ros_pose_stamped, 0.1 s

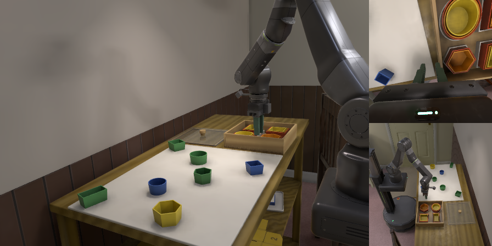R 441 -299 920, 0 0 -100, -7 -100 0, 26. Base. Camera 70 786 1243, 54 -81 -24, -84 -54 -6
pose: {position: {x: 0.4414, y: -0.2988, z: 0.9198}, orientation: {x: 0.999, y: -0.033, z: 0.001, w: 0.002}}
gripper: {position: 0.0258}
base: {forward: 0.0000, left: 0.0000, turn_left: 0.000}

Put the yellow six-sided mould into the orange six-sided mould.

pose: {position: {x: 0.4449, y: -0.2433, z: 0.9194}, orientation: {x: 0.999, y: -0.043, z: 0.000, w: 0.002}}
base: {forward: 0.0000, left: -0.0002, turn_left: 0.000}
